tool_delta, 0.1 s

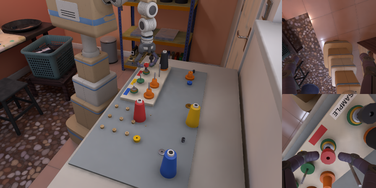R 31 543 974, 0 100 -1, 95 0 31, 35, tips 0 -27 130, 0 25 130. L -222 423 1783, 0 100 0, 82 0 -57, 126, tips 0 75 146, 0 -74 147. Base. Camera 1480, 0 60 80, 100 0 0

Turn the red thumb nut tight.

R501500500500500445499t500501500i500500500 L500500500 B500500500
